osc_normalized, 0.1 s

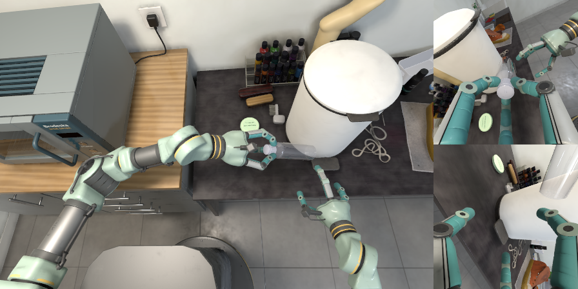R 392 -471 140, 89 10 -45, 37 -75 55, 118, tips 0 -67 147, 58 34 147, -58 34 146. L 455 -309 290, 12 -87 -48, -98 -18 9, 22, tips 0 18 145, 16 -10 146, -18 -10 146. Camera 205 -222 911, 40 9 -91, 0 -100 -10

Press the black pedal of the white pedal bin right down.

[0.033, -0.079, -0.045, 0.032, 0.075, -0.033, -0.68, 0.000, 0.000, 0.000, 0.000, 0.000, 0.000, 0.000, 0.000, 0.000, -0.001, 0.008, 0.125, -0.067, -0.079, -0.004, 0.89, 0.000, 0.015, 0.009, 0.020, -0.009, 0.013, -0.019, -0.011, 0.012]
